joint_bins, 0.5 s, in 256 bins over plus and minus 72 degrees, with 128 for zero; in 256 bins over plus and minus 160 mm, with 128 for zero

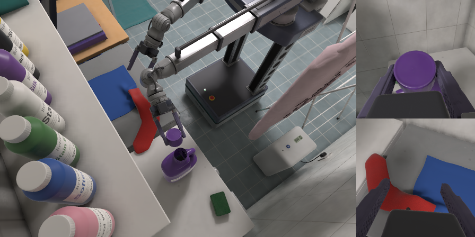R joints -17 89 109 0 -42 0, 792 55 1100, 71 21 -67, 29 -96 0, 80. L joints 3 167 185 -71 -80 86, 833 429 1182, 13 94 -33, 99 -14 0, 56. Torso joints 770. Camera 975 641 1963, -23 -32 -92, -83 55 2

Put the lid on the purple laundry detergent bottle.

128 128 128 128 128 128 255 132 167 165 130 96 139 149 128
